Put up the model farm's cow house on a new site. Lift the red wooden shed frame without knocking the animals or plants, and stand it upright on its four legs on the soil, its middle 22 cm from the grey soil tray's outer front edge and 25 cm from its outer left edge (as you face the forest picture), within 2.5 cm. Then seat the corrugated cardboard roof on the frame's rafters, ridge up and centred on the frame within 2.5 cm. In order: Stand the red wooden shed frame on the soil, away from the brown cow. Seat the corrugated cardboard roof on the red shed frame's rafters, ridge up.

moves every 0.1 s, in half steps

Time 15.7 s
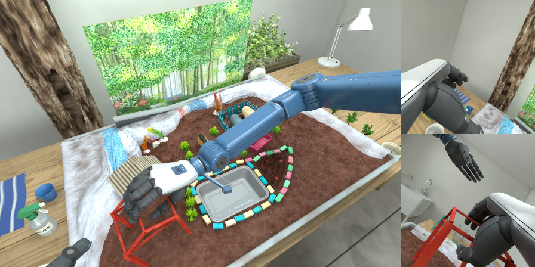C545 R455651317437563456447423465055t521531675i530610678m506605677r482605673l461619655e599610415 L428588277485548586596529500136t521515675i530352677m506351678r482350673l460353646e528639165

R496522494489498517500
R498514494493498512500
R500506496496498506500
hold
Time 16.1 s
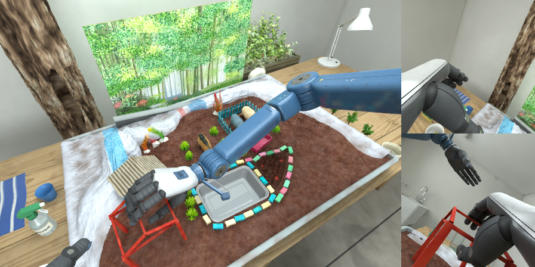C545 R454653317432555452454417469055t521531675i530610678m506605677r482605673l461619655e595609414 L428588277485548586596529500136t521515675i530352677m506351678r482350673l460353646e528639165

hold
hold
R504500498500502502500
R504504500498504506500
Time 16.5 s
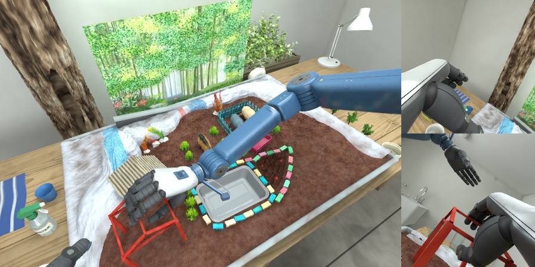C545 R455654317432555452455416469055t521531675i530610678m506605677r482605673l461619655e595609414 L428588277485548586596529500136t521515675i530352677m506351678r482350673l460353646e528639165

R504508500496504508500
R502508500495504510500
R502512498496502508500
R502514498498502504500
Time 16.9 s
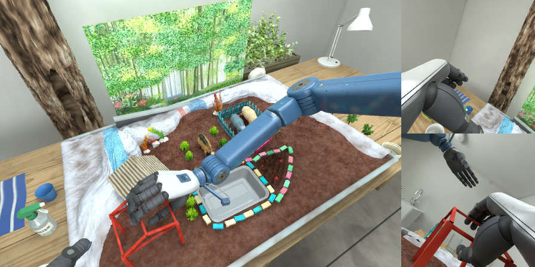C545 R454656317428549452459413473055t521531675i530610678m506605677r482605673l461619655e596613412 L428588277485548586596529500136t521515675i530352677m506351678r482350673l460353646e528639165

R502510500
R502502498
hold
R502498498500500500500
Rt500504500r500497499
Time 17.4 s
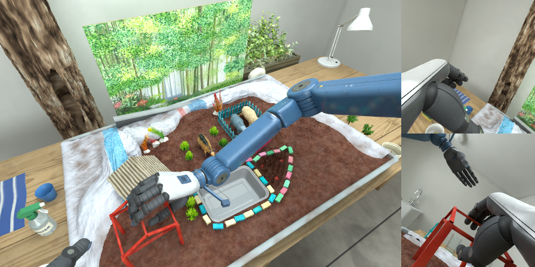C545 R454657317427549452459413473055t521531675i530610678m506605677r482605673l461619655e596614411 L428587277485548586596529500136t521515675i530352677m506351678r482350673l460353646e528639165

hold
Rt500501501i500496500m500501501
Rt498485504i500511499m500514500r500504500l500501500
Rt503450497i500547488m500536495r500524498l498513497
Rt508431481i500560478m500564480r499551490l495532488
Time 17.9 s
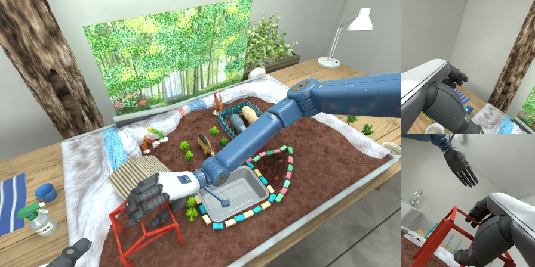C545 R454657317427549452459413473094t521510679i530628676m506622676r482613672l461623655e596614411 L428588277485548586596529500136t521515675i530352677m506351678r482350673l460353646e528639165

Rt500442476i500552476m500558476r500569474l496545474
R502498500t496468478l498541469
Rt495487487i500513491r501524485
Ri500507494m500507494r500510492l500511488
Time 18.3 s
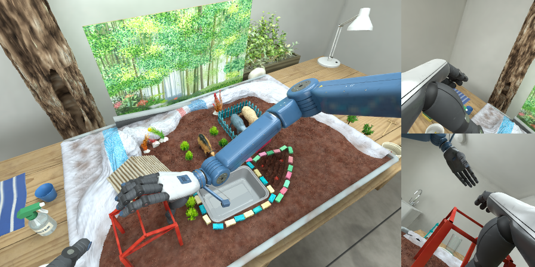C545 R454657317427549452459413473136t521450652i530680651m506680653r482681647l457675622e596614411 L428587277485548586596529500136t521515675i530352677m506351678r482350673l460353646e528639165

Rt500497497l499505493
R508490502m500504497
R517476509l499503496
R535454520e526472528
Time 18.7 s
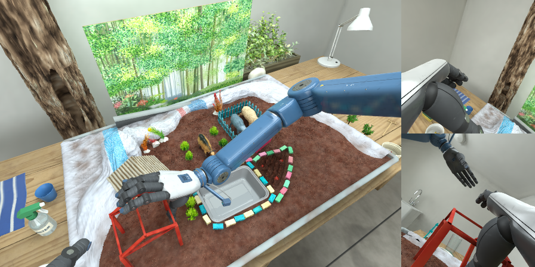C545 R455656317427549452459413473136t521447649i530685647m506685649r482686643l457677619e598613412 L428588277485548586596529500136t521515675i530352677m506351678r482350673l460353646e528639165

R550434531e542460541
R553424543498502498500e555456543
R547426555493508492500e562460540
R533442548491508491500e551476525
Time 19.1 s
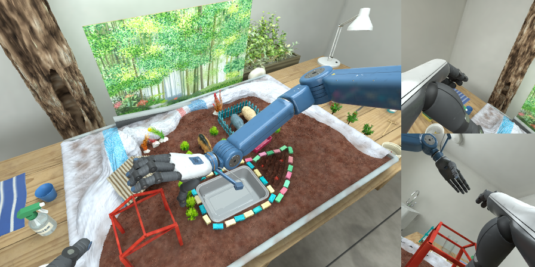C545 R465641326427550453456414476136t521447649i530685647m506685649r482686643l456680615e610605421 L428587277485548586596529500136t521515675i530352677m506351678r482350673l460353646e528639164

R517470523e532502506
R504490502e513524489
Re507530484
Re509530485
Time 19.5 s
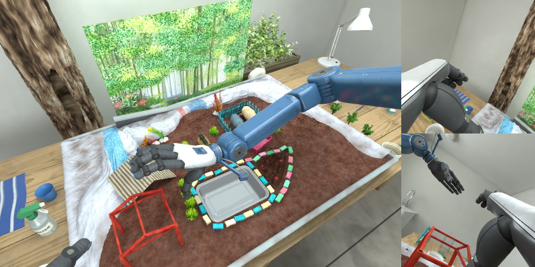C545 R467638330428551453453414478136t521447649i530685647m506685648r482686643l456680615e616607421 L428588277485548586596529500136t521515675i530352677m506351678r482350673l460353646e528639165

Re509530485
Re507528484
Re507526484
R500498500500502500500t500501500i500499501m500499501r500499501l501498502
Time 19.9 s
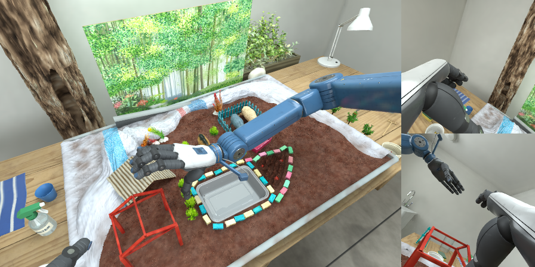C545 R467638330428551453454414478136t521447649i530685647m506685648r482686643l456680615e619613418 L428587278485548586596529500136t521515675i530352677m506351678r482350673l460353646e528639165

R495494516494508492500t500505503i500495505m500495505r500495505l502496506e515532481
R488486539487516483500t500509506i500492509m500492509r500492509l502493508e530554466
R481488553481522477500t500509509i500490510m500490510r500490510l503492509
R475490555481524477500t500508509i500492507m500496504r500493507l501496505
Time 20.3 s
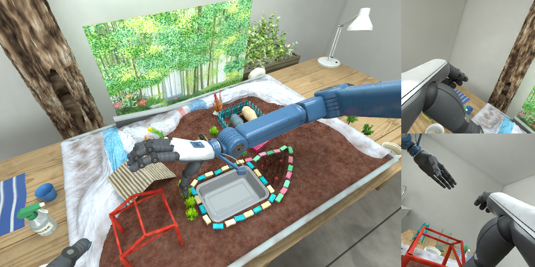C545 R465637335429554455445417487136t521454654i530679654m506679656r482680650l458674623e625622411 L428588277485548586596529500136t521515675i530352677m506351678r482350673l460353646e528639165

R473496552481524477500t500503501i500499500m500499499r500494505l501496505e519620389
R473498554483524477500t500499499i500500501m500499501r500500501l499502498e503610384
R473498556483526477500t500502502i500497503m500496504r500497502l500499501e487596385 L502498498
R471498556483526477500t500504504r500498502l501497503e473582392
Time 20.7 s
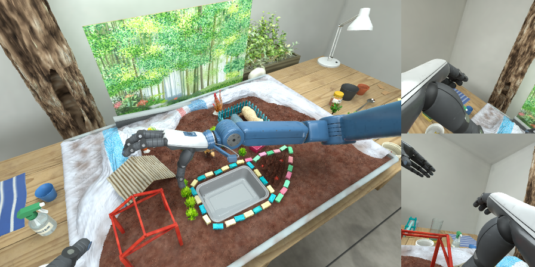C545 R459637347433561458429430509136t521459659i530674659m506674660r482674656l459670627e626642392 L428588277485548586596529500136t521515675i530352677m506351678r482350673l460353646e528639165

R471496556483526477500t500502503i500498501m500500499
R471498554483526477500t500503502i500498501m500500499 L502498498
R471496552483526477500t500499499i500499501m500498502l500501499
R469496552483526475500t500498498i500501500m500500501 L502498500
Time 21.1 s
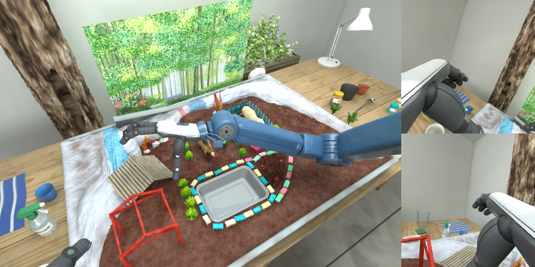C545 R453637358437566459423443528136t522463663i530670661m506673660r482672658l460666631e619652377 L428588277485548586596529500136t521515675i530352677m506351678r482350673l460353646e528639165

R469496552483524475500t500503502i500497502m500498501
R469498552483524475500t502499500i500501500m500501500
R469504550483524475500t501503502i500498501m500499501
R469508546483524475500t500498499i500501500
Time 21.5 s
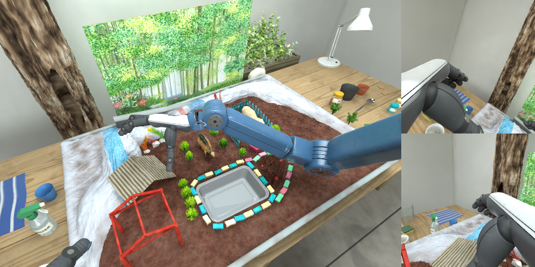C545 R447639370444572459420465549136t521463663i530670662m506672662r482672658l460667630e606653370 L428588277485548586596529500136t521515675i530352677m506351678r482350673l460353646e528639165

R469522540485524475500t500499499m500499501
R468534536485524475500
R469556522485522477500
R471572510487518479500
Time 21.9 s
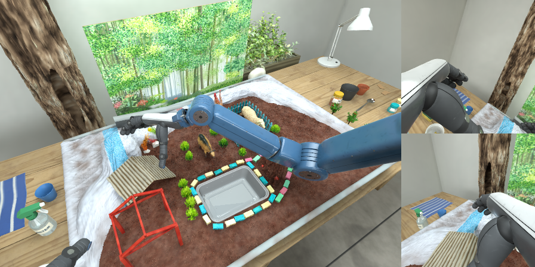C545 R441647377450576458425487565136t521462662i530670662m506671663r482672658l460667630e595651365 L428588277485548586596529500136t521515675i530352677m506351678r482350673l460353646e528639165

R480570501491514485500
R486550495497510490500
R494524494500506496500
R498506496
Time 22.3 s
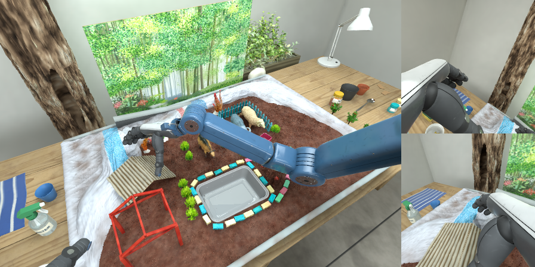C545 R437658377453578457429496570136t521462662i530670662m506671663r482672658l460667630e591652361 L428588277485548586596529500136t521515675i530352677m506351678r482350673l460353646e528639165

hold
hold
hold
R502516496
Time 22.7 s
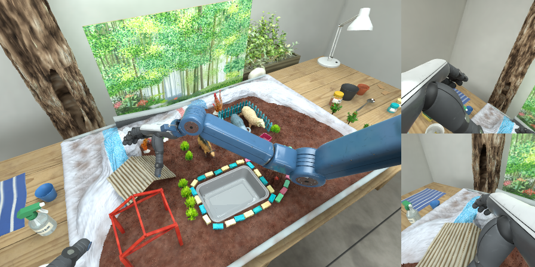C545 R437658377453578458429496571136t521462662i530670662m506671663r482672658l460667630e591652361 L428588277485548586596529500136t521515675i530352677m506351678r482350673l460353646e528639165

R500536494t500502501i500497502m500498502r500498502l500498502
R500556494t500501501i500498501m500499500r500497503
R498558494t500505502i500497501m500498500r500494505l500495505
R500552496t500503501i500497503m500497503r500497502l500496503
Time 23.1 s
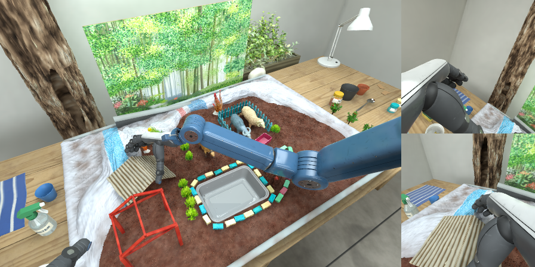C545 R437670376454578458429496570136t521466664i530667664m506669663r482667662l460663634e593654359 L428588277485548586596529500136t521515675i530352677m506351678r482350673l460353646e528639165

R500538496t500505503i500494505m500494506r500496503l500494505
R500518498t500507505i500492507m500491508r500494504l500493505
R502506498500500500500t500510506i500490507m500490507r500491506l500491507
Ri500494504m500489507r500489507l500496503
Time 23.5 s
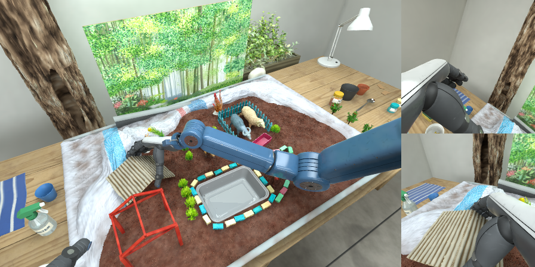C545 R437674375453578458429496570136t521471668i530661670m506660672r482661666l460655640e594654357 L428588277485548586596529500136t521515675i530352677m506351678r482350673l460353646e528639165

R502498500t500497498i500499500m500494503r500495503l500496503
Rt500495496i500493502m500499500r500501500l500496503
Rt500505501i500491504r500499500l500495504
Rt501514504i499491504m500498500r500498501
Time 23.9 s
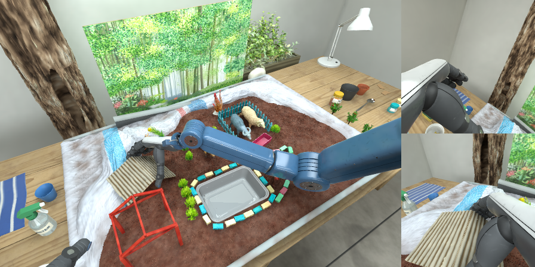C545 R437674376453578458429496570136t521469666i530658672m506655674r482657669l460649644e594654357 L428588277485548586596529500136t521515675i530352677m506351678r482350673l460353646e528639165

R502486498t501517506i499491504m500496501
R502470498t500512503i499488504r500498501
R498446498500502500500t498508502i499486505r500496501
R496424496502504498500t497506501i499486505
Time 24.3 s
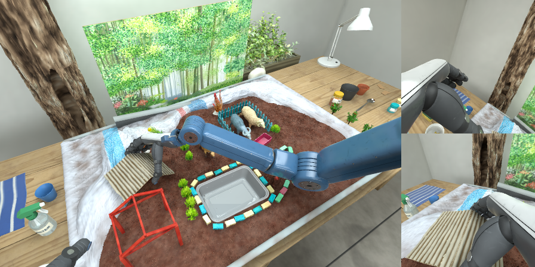C545 R437669375453578458430496571136t523477670i530661671m506655674r482657669l460648645e593654357 L428588277485548586596529500136t521515675i530352677m506351678r482350673l460353646e528639165

R491406489502508494500m500495501e457478507
R485396483504512492500e448466529
R483392475507514490500e438460526
R484390471507516490500e430462506
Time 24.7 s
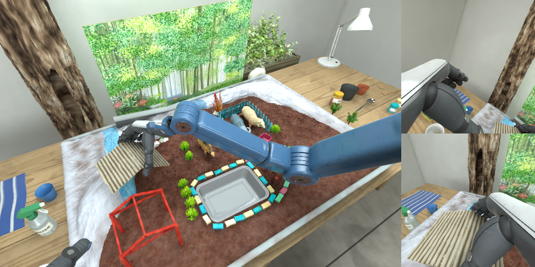C545 R434650373453581465436496576136t522477669i530660671m505654675r482656669l460648645e585649360 L428588277485548586596529500136t521515675i530352677m506351678r482350673l460353646e528639165

R493400453507516490500e436462502
R506420430507514490500t497507502i500486505m501497500r501497501e450468505
R524450409505512490500e471478510
R534478400502508492500e488492505
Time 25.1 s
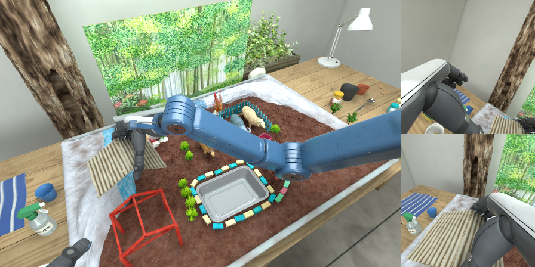C545 R434633361454585473445496583136t522476669i531660671m506655674r482656669l460648645e576644361 L428588277485548586596529500136t521515675i530352677m506351678r482350673l460353646e528639165

R542498396502506494500e498502492
R544506397502504494500e498500498
R545506395500502494500e497502488
R542508396500502494500e491498491
